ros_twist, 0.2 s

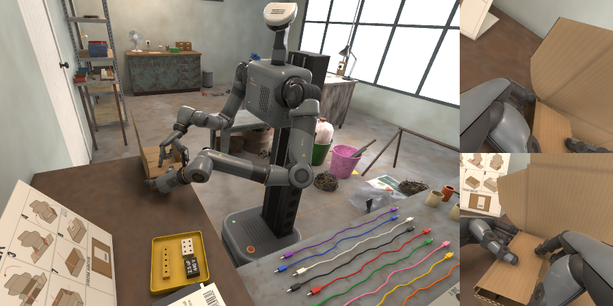R 537 29 78, -2 53 -85, 100 3 0, 71, tips 17 -13 122, 29 105 124, 6 44 75, -13 40 67. L 608 97 63, 11 -91 -40, -90 -26 34, 63, tips 17 10 122, 28 -96 126, 6 -44 75, -13 -40 67. Base. Camera 687 891 614, -38 -78 -49, -91 41 4

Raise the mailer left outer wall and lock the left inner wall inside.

right_twist: {linear: {x: -0.003, y: -0.001, z: -0.050}, angular: {x: 0.03, y: 0.04, z: 0.00}}
right_gripper: {position: 0.071}
right_thumb: {thumb_x: 0.000, thumb_y: 0.000, thumb_z: 0.000}
right_index: {index_x: 0.000, index_y: 0.000, index_z: 0.000}
right_middle: {middle_x: 0.000, middle_y: 0.000, middle_z: 0.000}
right_ring: {ring_x: 0.000, ring_y: 0.000, ring_z: 0.000}
left_twist: {linear: {x: 0.000, y: 0.000, z: 0.000}, angular: {x: 0.00, y: 0.00, z: 0.00}}
left_gripper: {position: 0.058}
left_thumb: {thumb_x: 0.000, thumb_y: 0.000, thumb_z: 0.000}
left_index: {index_x: 0.000, index_y: 0.000, index_z: 0.000}
left_middle: {middle_x: 0.000, middle_y: 0.000, middle_z: 0.000}
left_ring: {ring_x: 0.000, ring_y: 0.000, ring_z: 0.000}
cmd_vel: {linear: {x: 0.000, y: 0.000}, angular: {z: 0.00}}
